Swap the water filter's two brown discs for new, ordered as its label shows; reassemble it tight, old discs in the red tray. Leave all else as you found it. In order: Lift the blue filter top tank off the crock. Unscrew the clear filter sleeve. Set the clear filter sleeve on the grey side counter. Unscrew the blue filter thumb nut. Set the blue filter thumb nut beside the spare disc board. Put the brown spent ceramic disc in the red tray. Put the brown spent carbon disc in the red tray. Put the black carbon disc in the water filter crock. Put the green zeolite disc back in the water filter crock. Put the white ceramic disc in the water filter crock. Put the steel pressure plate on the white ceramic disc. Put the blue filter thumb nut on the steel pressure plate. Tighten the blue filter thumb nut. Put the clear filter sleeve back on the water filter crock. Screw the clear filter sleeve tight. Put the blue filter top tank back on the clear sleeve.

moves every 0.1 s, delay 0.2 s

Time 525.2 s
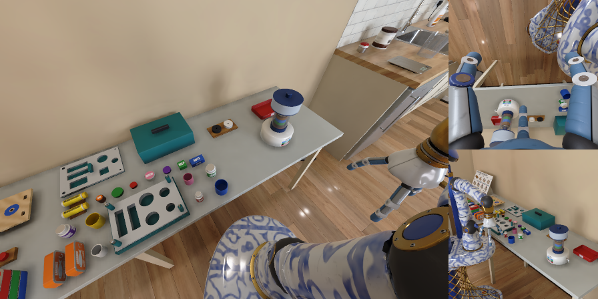C552 R601605300500600500400500505142t500418647i571541647m429541647e538532250 E503551

hold
R500498500
R500492500e500492500
R500484500e500483500
R500478500e500478500
R500473500e500478500
R500474500e500479500
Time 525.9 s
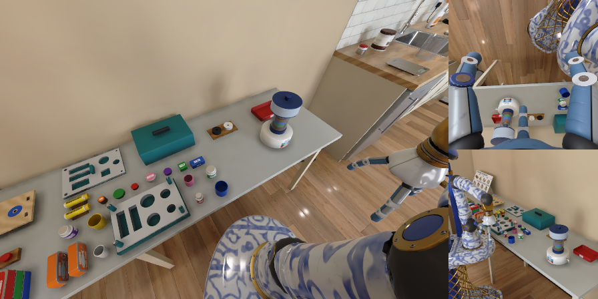C552 R601605300500600500400500505142t500418647i571541647m429541647e538533250 E503551

R500479500e500480500
R500481500e500480500
R500480500e500480500
R500480500e500480500
R500481500e500480500
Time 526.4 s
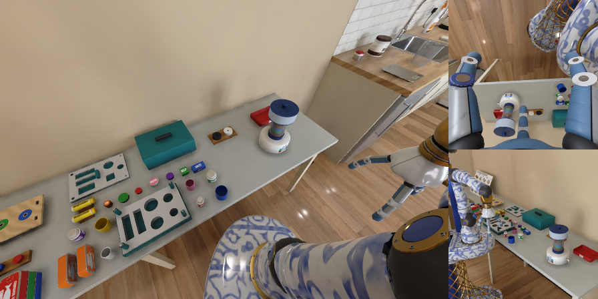C552 R601604300500600500400500505142t500418647i571541647m429541647e537533250 E503551

R500485500e501480501
R500492500e501485501
hold
hold
hold
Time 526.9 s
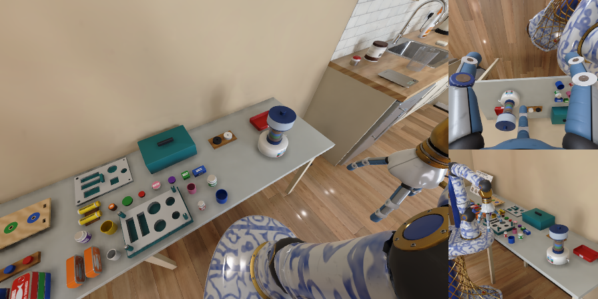C552 R601606300500600500400500505142t500418647i571541647m429541647e538532250 E503551

hold
hold
B502497502
B507492507
B514484514
B521476520
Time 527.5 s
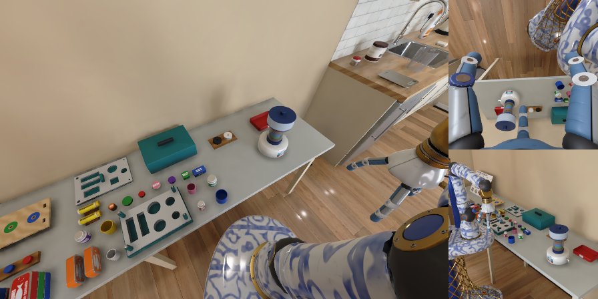C551 R601605300500600500400500505142t500418647i571541647m429541647e538532250 E503551

B527470526
B532464531
B537460536
B541456539
B544453542
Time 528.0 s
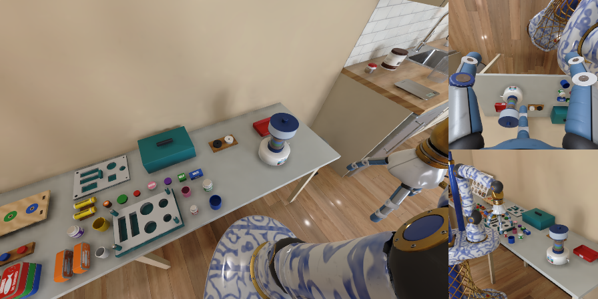C552 R601606300500600500400500505142t500418647i571541647m429541647e538532250 E503551

B545450543
B546450544
B546451543
B544452542
B541455540
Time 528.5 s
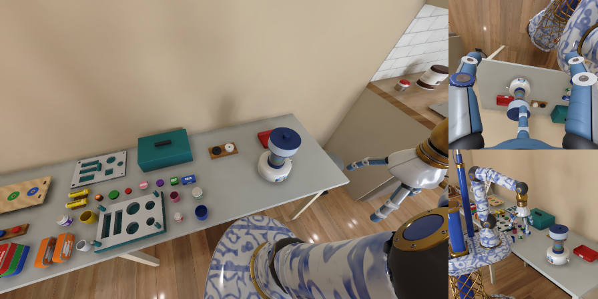C552 R601606300500600500400500505142t500418647i571541647m429541647e537532250 E503551

B537459536
B533464531
B528469527
B522476521
B515483515
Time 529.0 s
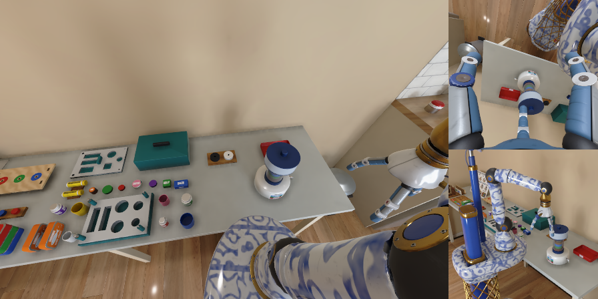C552 R601606300500600499400500505142t500418647i571541647m429541647e536532248 E503551

B508491508
hold
hold
E499500
E484501
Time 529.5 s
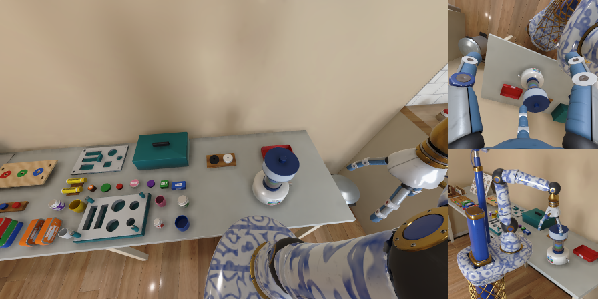C552 R601606300500600500400500505142t500418647i571541647m429541647e538532250 E503551

E458503
E433504
E425505
E441504
hold
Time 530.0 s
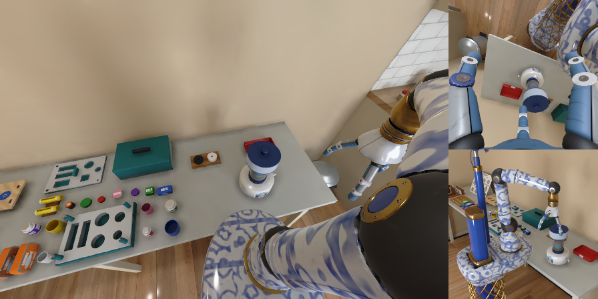C552 R587605318500600500401500487142t500418647i571541647m429541647e534532257 E493552

hold
hold
hold
hold
hold
hold
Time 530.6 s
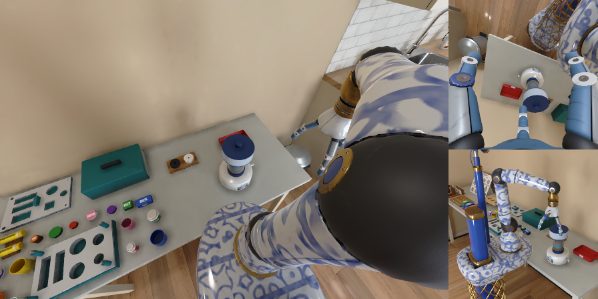C553 R572605331500600500404500471142t500418647i571541647m429541647e529532262 E483553

Rt500498499i502501499m498501499
Rt500490495i509505495m491505495
Rt500481488i518510489m482510489
Rt500477483i521512484m479512484
Rt500482485i517510486m483510486
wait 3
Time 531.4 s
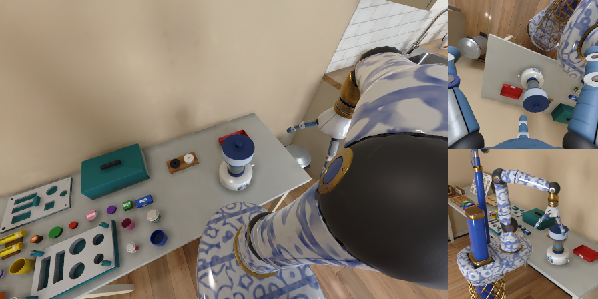C553 R572605331500600500404500471142t500393629i593553631m407553631e529532262 E483553

R498500501500501500500t500500501
R489501506500506500500t500506505i494497504m506497504
R478503512500514500500t500512510i489494508m511494508
R466505518500528500500i489494507m511494507
R457507523500541500500t500511508i490494507m510494507
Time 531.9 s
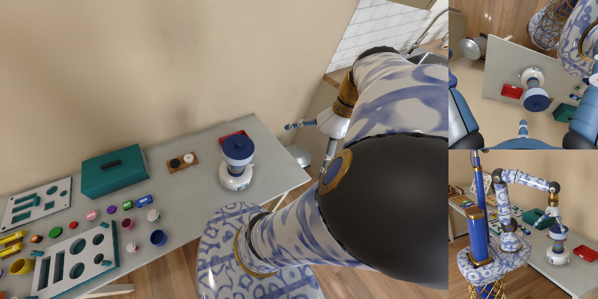C553 R570605332500600500403500475142t500392628i594554630m406554630e529532262 E483553

R453508525500547500500t500506504i492495507m508495507
R451509526500549501500t500505503i496498503m504498503
R451510526501550501500t500504502i496498503m504498503
R452511526501549501500t500503502i497498502m503498502
R452513526501549501500t500503502
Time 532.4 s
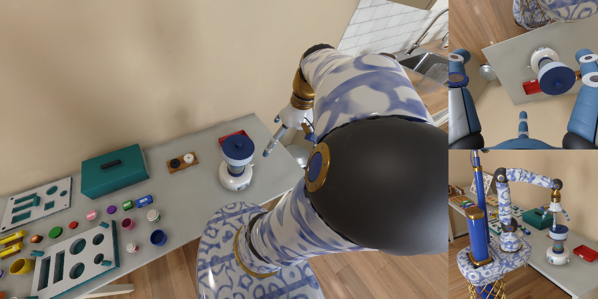C553 R545610345501600499416501555142t500407640i580546641m420546641e527531269 E483553

R453514526501549501500t500499500i501500500m499500500
R455518524501548501500t500509503i486492506m514492506
R459521522501544501500t500500501i499500501m501500501
R471521516501531501500t500507503i489494505m511494505
R484518509501517501500t500499500i504502498m496502498
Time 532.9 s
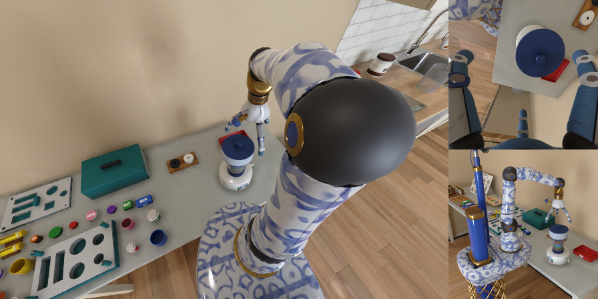C553 R522617358501600499484501599142t500411642i576544643m424544643e526531280 E483553

R494511503t500498499i505502497m495502497
Ri507504497m493504497
R500500500500500500500
hold
hold
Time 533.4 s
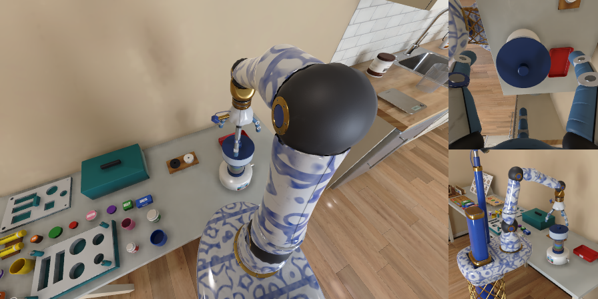C553 R513625363500600500515500599142t500412643i576544643m424543643e524532287 E483553

R501500500
hold
hold
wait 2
R501512501
R502526501
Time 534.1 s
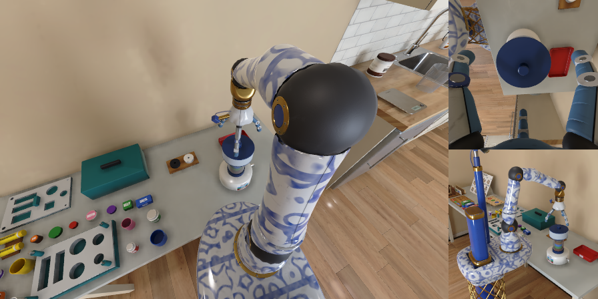C553 R513625363500600500515500599142t500411642i577545643m423545643e524532288 E483553

R502535501
R501537500
R501531500
R500523500
R500513500
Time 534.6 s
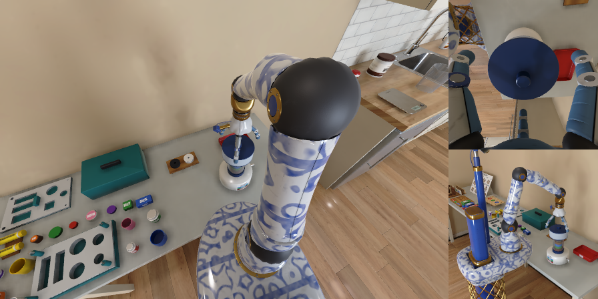C553 R514640363500600499515501599142t500411642i577545643m423545643e524534296 E483553

hold
hold
hold
hold
hold
hold
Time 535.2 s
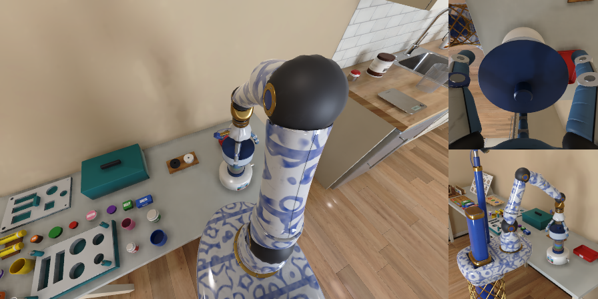C553 R514645363500600500515500599142t500411642i577545643m423545643e524535298 E483553

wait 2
Rt500506504i494496504m506496504
hold
Ri494496503m507496503
Rt500503501i493496501m507496501
hold
Rt500503500i496498500m504498500
Rt500503500i496498500m504498500
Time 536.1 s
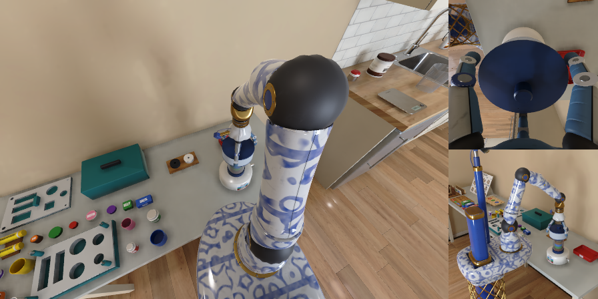C553 R514645363500600500515500599142t500418646i567539647m433539647e524535298 E483553

Rt500503500i496498500m504498500
Rt500505500i496498500m500501500
Rt500505500i501501500m499501500
Rt500505500i501501500
Rt500504500
Rt500505502i491495502m508495502
Rt500511503i482490503m517490504
Rt500516503i475486503m525486504
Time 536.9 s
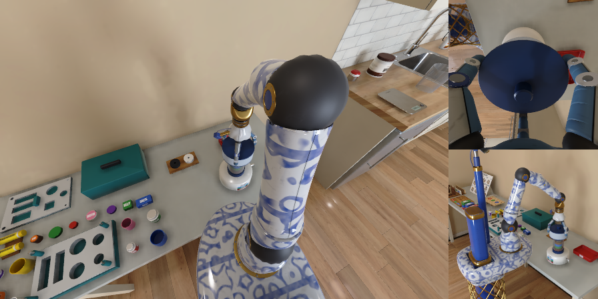C553 R514645363500600500515500599130t500427647i563536647m436537647e524535298 E483553

hold
R500499500t500516502m523487503
hold
R500493500
R500483500
R494478498
R483480495
R469486492500499500500
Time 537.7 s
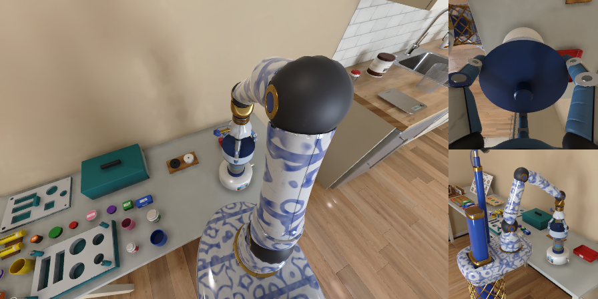C553 R513639363500600500515500599130t500428647i563536647m436537647e524534294 E483553

R457494488
R449503486500499501500
R448510485500498501500i477486502
R450517485
R452523486500498501500
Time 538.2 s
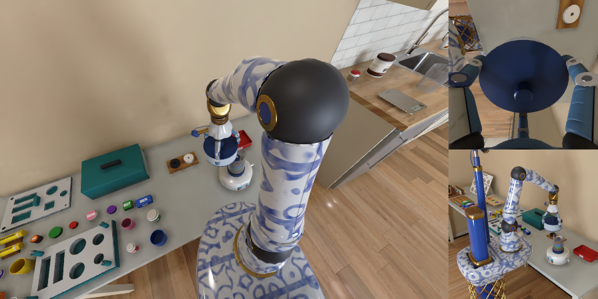C553 R493637357500600500514500599130t500428647i563536647m436537647e521534292 E483553

R456530488
R460536489500498501500
R465541490
R470546491500499501500
R477550493500498501500
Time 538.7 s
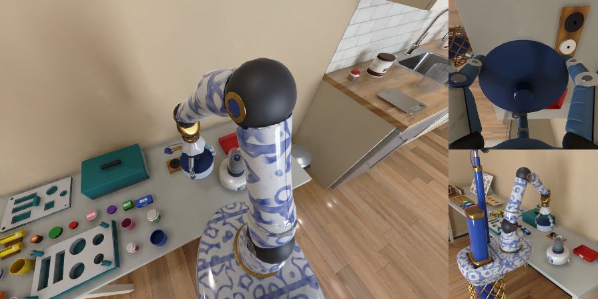C553 R468653351500600500510500599130t500427647i563536647m436536647e511538302 E483553

R484552496
R490553497
R494552499500499500500
R498543500
R500531500m522486503
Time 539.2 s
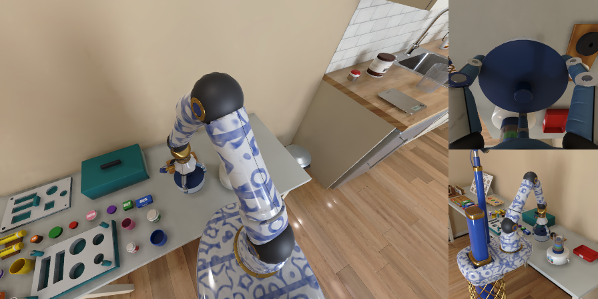C553 R458681348500600500508500600130t500427647i563536647m436536647e496550316 E483553

R501518500
hold
hold
Ri478486502m522487503
hold
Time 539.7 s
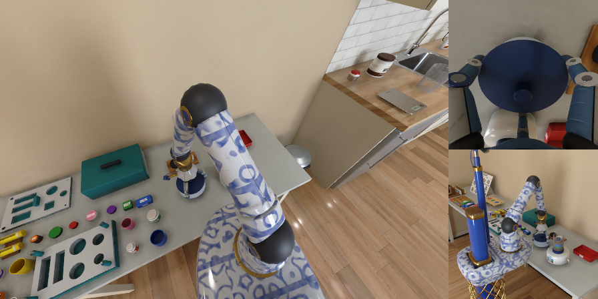C553 R458693348500600500508500600130t500427647i562535647m436536647e488559323 E483553

hold
R500501500
R500503500
R500504500
R500503500
R500503500
R501505500
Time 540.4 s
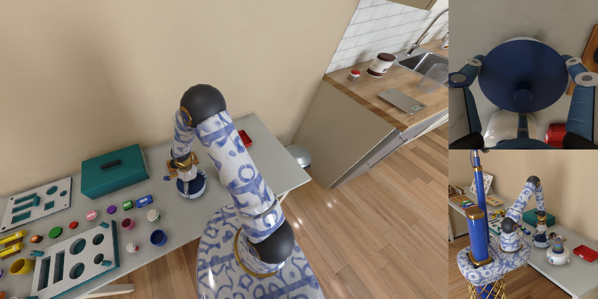C553 R458695348500600500508500600130t500427647i563535647m436536647e488560323 E483553

R500499500
hold
hold
R501499500
hold
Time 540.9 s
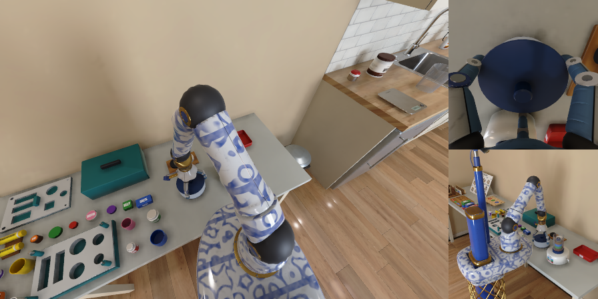C553 R458695348500600500508500600130t500427647i563535647m436536647e487560323 E483553

Ri478486503
Rt500511502i486491503m514492503
Rt500502501i497498501m503498501
Rt500499500i500501500m499500500
Rt500499500i501501500m499500500
Rt500499500i501501500m498501500
Rt500498500i502501500
R500499500t500493500i506504500m494504500
R500498500t500489497i510507497m490507496
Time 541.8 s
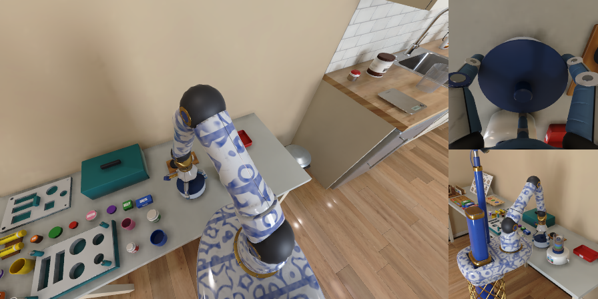C553 R458695348500600500508500600135t500424647i565536647m433537647e488560323 E483553

R501493500t500489496i510506496
R501484500i506504497
R500472500t500497498
R500459500500503500500
R503450500500512500500
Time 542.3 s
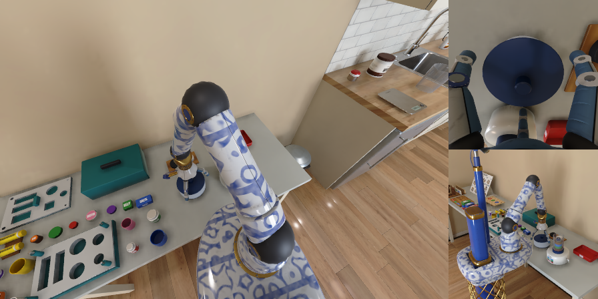C553 R458690348500600500507500600142t500411643i576543643m424544643e489558322 E483553

R507448501500529500500
R511451503500544500500
R517454505499551500500
R524456507499553500500
R530461509499552500500
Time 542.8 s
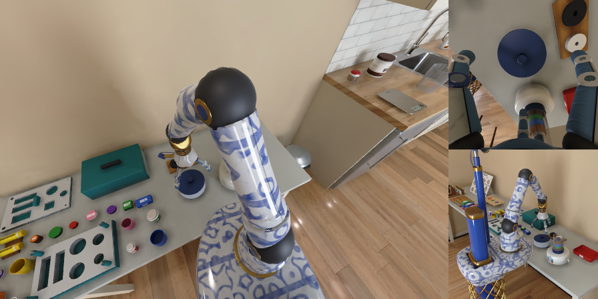C553 R463661349499600501562500578142t500411642i577544643m423544643e501541304 E483553

R534465510499552499500
R539470511499552499500
R542475512500552499500
R545481513500552499500
R546487514499552500500
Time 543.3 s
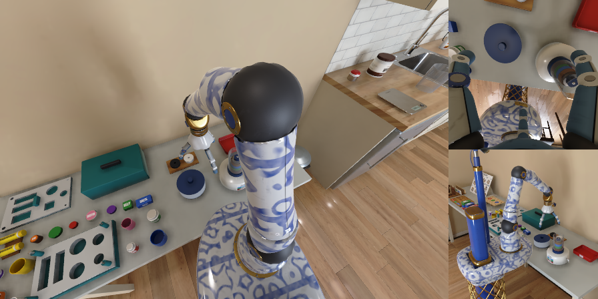C553 R482642354499600500600501490142t500411642i577544643m423544643e512535293 E483553

R548494514499552500500
R548501514500552499500
R545511513500551499500
R537520511500545499500
R523523507500529499500
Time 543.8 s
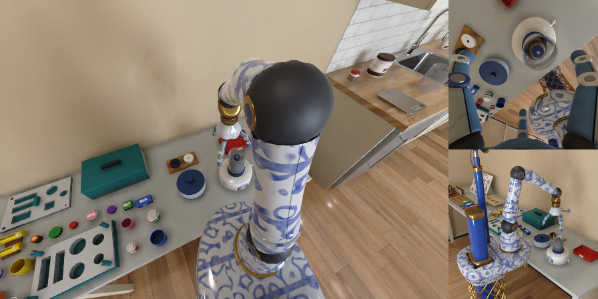C553 R505640361499600500555501416142t500411642i577544643m423544643e517534292 E483553

R510519503500514499500
R503510500500505499500
R500503500
hold
hold
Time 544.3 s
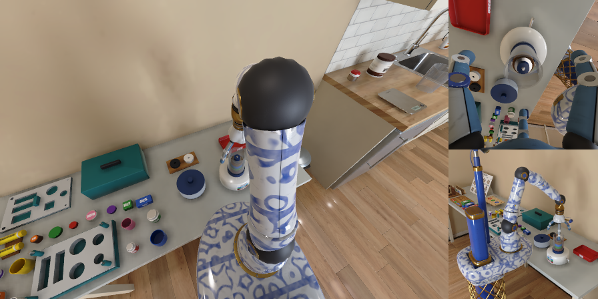C553 R514649363500600500519500402142t500411642i577544643m423544643e515536299 E483553

hold
R501512500t500505503i496498502m503498502
R502524500t500511504i491495504m508496504
R501527501500499500500t500513503i489494503m510494503
R500522500t500509502i491495502m509495502
R501512499t500503501i491495501m509495501
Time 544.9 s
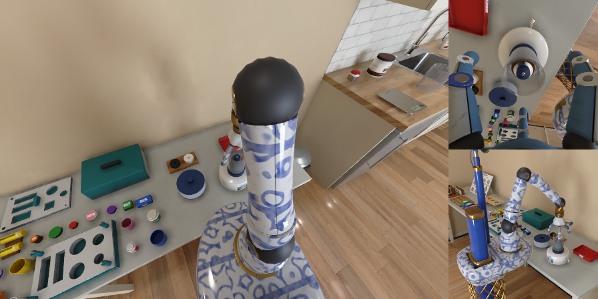C553 R514657364500600500520500402142t500421646i570540646m429541646e512539304 E483553

Ri490494500m511494500
R500500500t500502500i490494500m511494500
Rt500508500i490495500m510494500
Rt500510500i496498500m505497500
Rt500510500i496498500m505497500
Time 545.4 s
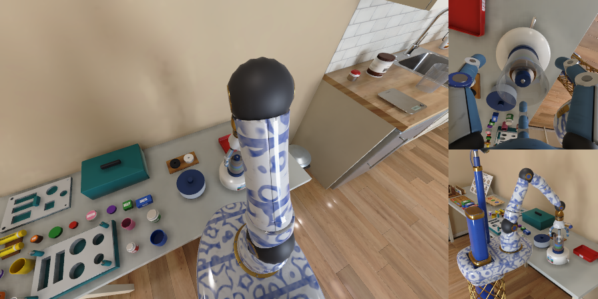C553 R514660364500600500520500402120t500425647i556532647m444532646e512539306 E483553

Rt500509499i497498500
Rt500505500i499499500m501499500
Rt500501500i493496500m508496500
Rt500499500i499499500m501500500
Rt500504500i497499500m502499500
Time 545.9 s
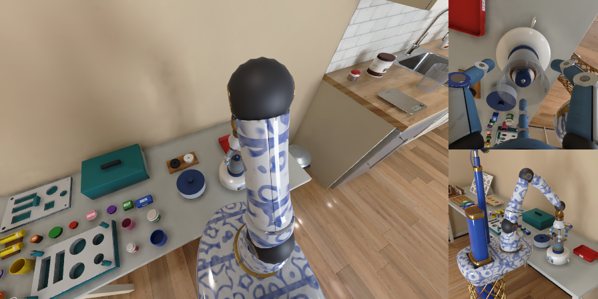C553 R514660364500600500520500402102t500439647i550529647m450529647e512540306 E483553

Rt500505500i496498500m504497500
Rt500506500m504497500
Rt500504500m504497500
Rt500504500i496497500m504498500
Rt500503500i496497500m505498500
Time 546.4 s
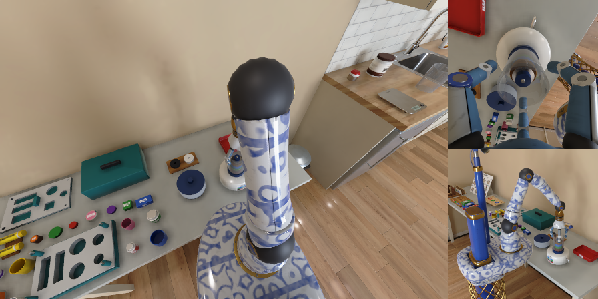C553 R514660364500600500520500402090t500444647i545526647m456525647e512540306 E483553

Rt500503500i496497500m505498500
Rt500504500i496498500m500501500
Rt500504500i496498500m499500500
Rt500505500i496498500
Rt500505500i500500499
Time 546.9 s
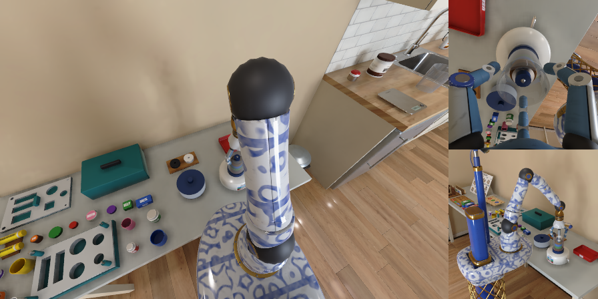C553 R514660364500600500520500402082t500449647i540523647m457525647e512539306 E483553

Rt500505500i501500500
Rt500505500
Rt500504499i494497499m506497499
Rt500512497i483490496m517490497
Rt500521495i473484492m528484493
Rt500523494i471483490m530483491
hold
Ri472484491
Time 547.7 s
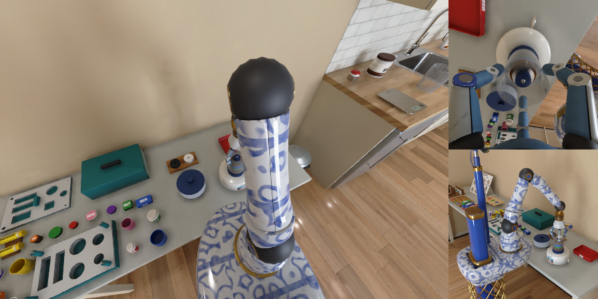C553 R514660364500600500520500402074t500456646i538522646m459523646e512540306 E483553

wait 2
R500501500500499500500
R500502500500497500500
R500502500500494500500
R499502500500490500500
R499502500500484500500i474482491m530486492
R499501500500478500500
R498501500500470500500i476480491m532488492
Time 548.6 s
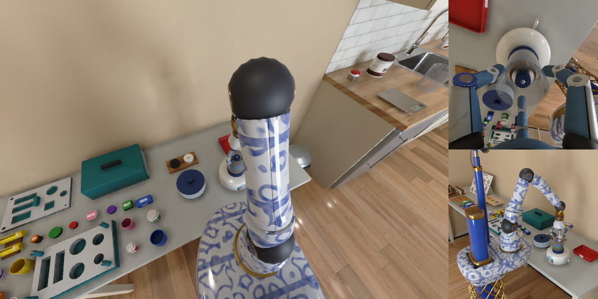C553 R514660364500600500530500405074t500456646i536524646m457521646e512540306 E483553

R498501500500461500500
R498501500500453500500
R499501500500448500500e513499502
R499500500501446500500
R499500500501445500500i472483491m528484492
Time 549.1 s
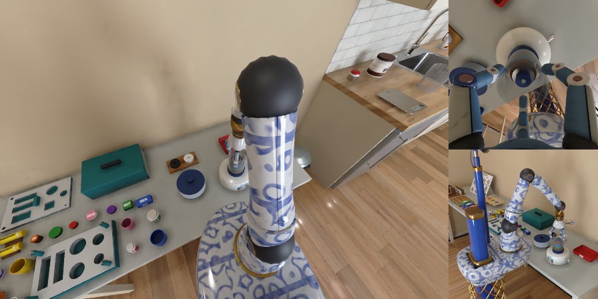C553 R514660364500600500583500444074t500456646i539521646m460524646e515539307 E483553

R499499500500446500500
R499499500500447500500
R499499499500446500500
R500499499500446500500
R500499499500447500500
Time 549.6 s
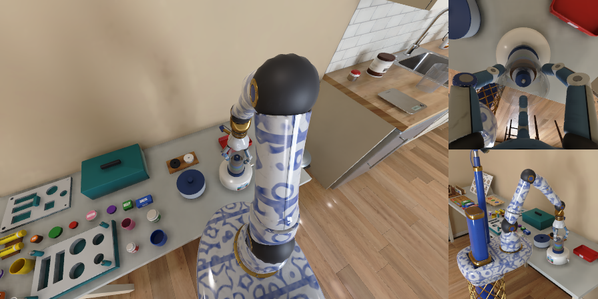C553 R513660364500600500591500541074t500456646i538522646m459524646e520539307 E483553

R500499499500447500500
R500499500500447500500
R500499500500447500500i472484490m528483491
R500499499500447500500
R500499499500446500500
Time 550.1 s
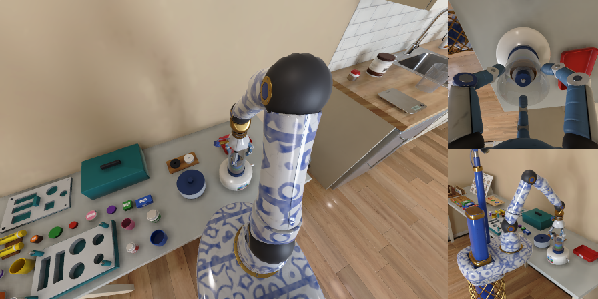C553 R513660363500600500514500599074t500456646i538521646m459523646e525539307 E483553

R500499500500446500500
R500499500500447500500
R500499500500447500500
R500499500500446500500
R500499500500447500500e514502501
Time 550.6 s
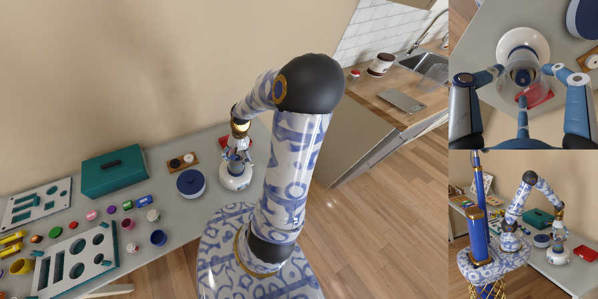C553 R514660363500600500418500557074t500456646i538522646m459523646e530539308 E483553

R500498501500447500500
R500498501500447501500
R500499501500446501500
R500499501501446500500
R499498501501447500500
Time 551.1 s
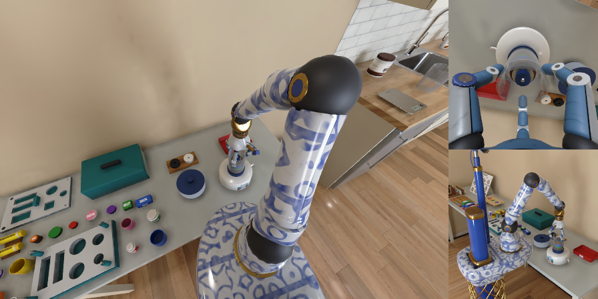C553 R514659363500600500405500470074t500456646i538521646m459523646e536540309 E483553

R499498501500447500500
R499499501500447500500
R499499501500446500500
R498498501500446501500
R498498500500447501500
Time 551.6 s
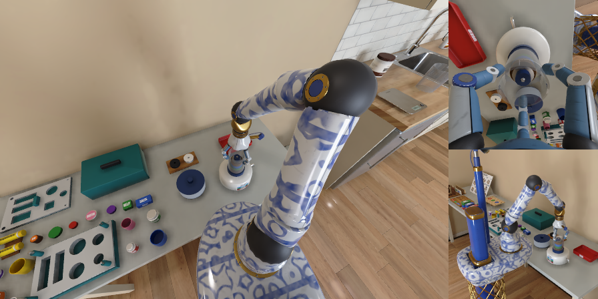C553 R515659363500600500484500401074t500456646i538521646m459523646e545543310 E483553

R498499500501450500500e528513507
R498498500501469500500
R499498500500489501500
hold
Ri471485491m527483492
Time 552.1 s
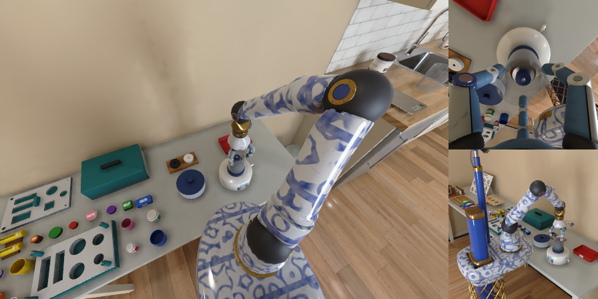C553 R514659364500600500549500413074t500456646i539521646m460523646e554547313 E483553

R500500500500500500500
hold
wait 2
R499499499500502500500t500519496i475487493m523485494
R498498499500504500500t500508499i489494499m510494499e503502500
Rt500499500i500501500m499500500e507504501
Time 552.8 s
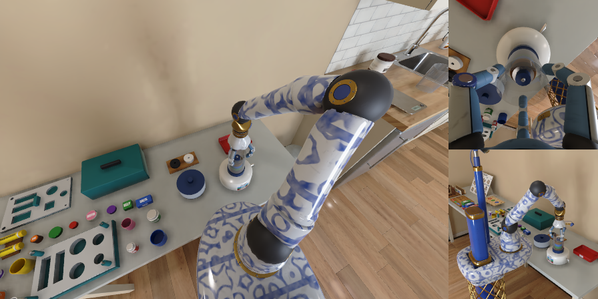C553 R515659364500600500550500414074t500456646i538521646m459523646e555547313 E483553

R499499500500503501500t500499500i500501500
R499499500500508500500t500498500i500501500m498500500
R499499499500515500500t500498500i500501500m498500500
R500500499500526500500t500495500i502502500m496502500
R500500500500536500500t500493500i505505500m494503500
